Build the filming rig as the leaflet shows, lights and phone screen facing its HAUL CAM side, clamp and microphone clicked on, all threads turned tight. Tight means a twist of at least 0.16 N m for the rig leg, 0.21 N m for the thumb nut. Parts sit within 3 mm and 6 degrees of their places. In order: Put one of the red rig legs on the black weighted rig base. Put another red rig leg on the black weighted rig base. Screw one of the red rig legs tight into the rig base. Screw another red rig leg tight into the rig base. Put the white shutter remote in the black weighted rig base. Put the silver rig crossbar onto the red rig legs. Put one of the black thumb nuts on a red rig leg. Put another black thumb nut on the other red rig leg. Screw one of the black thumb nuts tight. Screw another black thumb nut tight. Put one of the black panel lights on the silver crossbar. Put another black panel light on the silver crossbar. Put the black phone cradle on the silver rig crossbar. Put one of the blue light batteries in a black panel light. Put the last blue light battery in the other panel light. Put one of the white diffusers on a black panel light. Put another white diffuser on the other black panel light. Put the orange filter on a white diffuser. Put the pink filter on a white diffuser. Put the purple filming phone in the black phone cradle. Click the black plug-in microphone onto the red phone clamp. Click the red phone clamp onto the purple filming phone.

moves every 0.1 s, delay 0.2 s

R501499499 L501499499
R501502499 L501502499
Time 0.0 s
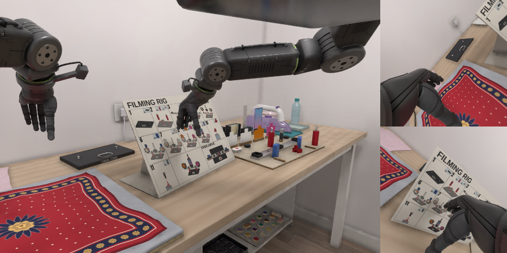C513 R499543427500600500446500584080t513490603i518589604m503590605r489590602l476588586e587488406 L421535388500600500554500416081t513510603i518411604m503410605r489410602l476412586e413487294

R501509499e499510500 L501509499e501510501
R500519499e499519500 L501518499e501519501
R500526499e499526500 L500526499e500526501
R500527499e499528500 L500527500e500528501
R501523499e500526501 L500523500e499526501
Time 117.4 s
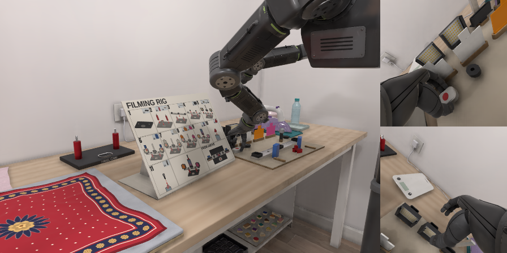C513 R550536547500600500435500576053t513507604i520572606m506572605r492534555l482533550e640477538 L551584514500600500565500424026t513479604i519440605m505440604r492466554l482467549e526501445

L499497500r500500498l500500498
L499484500r500500498l500500498
L499468499r500500498l500500498
L499448499e478473503
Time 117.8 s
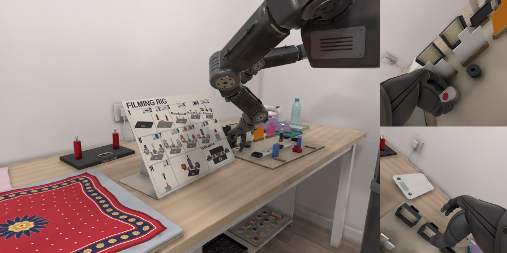C513 R550536547500600500435500576053t513507604i520572606m506572605r492534555l482533550e640477538 L551583514500600500565500424025t513479604i520441605m506441605r492466551l483467546e525501445

L499436498t501490498r500500498l500499499e475465504
L500428498e476461505
L498425497e476452505
L490427493499499500500r500499499l500499499e476440505
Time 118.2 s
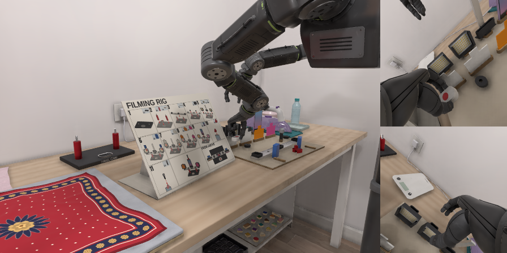C513 R550536547500600500435500576053t513507604i520572606m506572605r492534555l482533550e640477538 L551565515500600500566500424025t513479604i520441605m506441605r492466549l482467544e517491445

L480431488e475429501
L467438481499497500500e473422492
R501500497e498498500 L458444476499496500500e473424482
R510506493e507504499 L452448473499496500500m499505498r499499499l500499499e475427473
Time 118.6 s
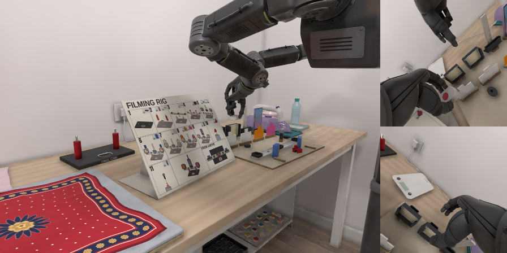C513 R550536547500600500435500576053t513507604i520572606m506572605r492534555l482533550e640476538 L546542512500600500566500425025t513479604i520441605m506441605r492466548l482466543e509470446

R520513488 L450449472499496500500e475437464
R533522483 L450449472499496500500e475448456
R542528478 L451449471499495500500
R547532475500499500500 L451450472499496500500
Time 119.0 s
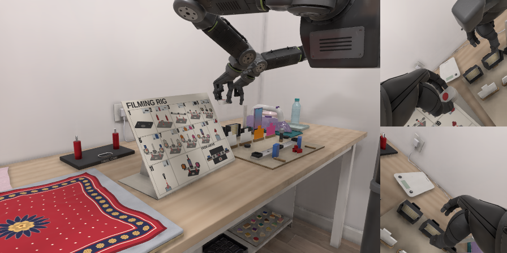C513 R555539545500600500435500576053t513507604i520572606m506572605r492534555l482533550e644478537 L529526504500600500570500428025t513479604i520441605m505441605r491465547l482465542e500449435

R549534474 L453452473499496500500
R550535474 L458458476
R550535474 L466466480500497501500e492482464
R550534474 L479478487
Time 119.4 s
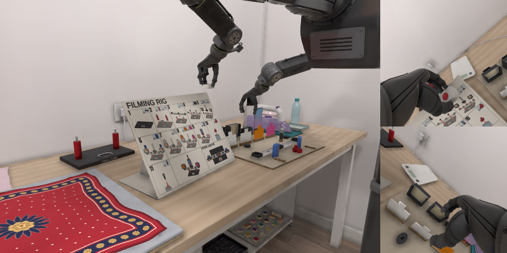C513 R571550537500600501435499576053t513507604i520572606m506572605r492534555l482533550e657482535 L514511495501600500573500431025t513479604i520441605m505441605r491465547l482465542e493440418

R551534474499499500500e531503488 L490489493
R550534474
R548533475
R541528478
